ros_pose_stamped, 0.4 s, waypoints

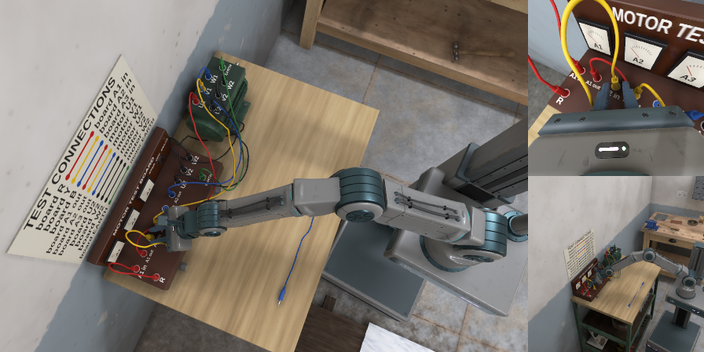R 452 -720 78, 46 -61 -64, -80 -61 1, 23. Base. Camera 440 -411 1171, -25 -12 -96, -49 87 2
pose: {position: {x: 0.4522, y: -0.7196, z: 0.0777}, orientation: {x: 0.814, y: -0.401, z: 0.375, w: 0.191}}
gripper: {position: 0.0231}
base: {forward: 0.0000, left: 0.0000, turn_left: 0.000}

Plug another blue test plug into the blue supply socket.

pose: {position: {x: 0.4123, y: -0.6502, z: 0.1674}, orientation: {x: 0.803, y: -0.459, z: 0.329, w: 0.191}}
